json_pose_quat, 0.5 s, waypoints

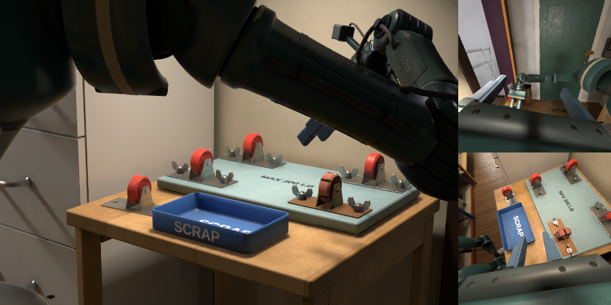R 472 -324 166, 35 58 -74, 86 -51 1, 33. L 400 -86 470, -26 -96 -7, -93 27 -26, 110. Base. Camera -588 -463 398, 94 24 -24, 25 -97 1
{"right": {"position": [0.472, -0.324, 0.166], "rotation": [0.175, -0.808, -0.464, -0.319], "gripper": 0.033}, "left": {"position": [0.400, -0.086, 0.470], "rotation": [0.482, 0.363, -0.635, 0.482], "gripper": 0.110}, "base": [0.000, 0.000, 0.000]}

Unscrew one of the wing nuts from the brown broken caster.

{"right": {"position": [0.556, -0.303, 0.117], "rotation": [0.047, -0.835, -0.544, -0.069]}, "left": {"position": [0.400, -0.085, 0.470]}}
